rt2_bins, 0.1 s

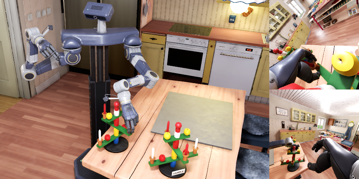R 339 -304 472, 35 58 -74, 91 0 42, 46, tips 15 16 125, 23 77 126, 6 78 126, -10 40 66, -21 39 59. L 675 35 166, 5 11 -99, -100 -8 -6, 38, tips 15 -20 124, 24 -73 125, 6 -73 126, -10 -40 65, -21 -39 59. Base. Camera 1879 -305 1063, -85 26 -46, 27 96 4

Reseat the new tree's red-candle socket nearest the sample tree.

0 128 128 128 128 128 128 132 128 128 128 128 128 128 128 128 128 128 128 128 128 128 128 128 128 134 128 128 128 154 128 128 128 128 128 128 128 128 128 128 128 128 128 128 128 128 128 128
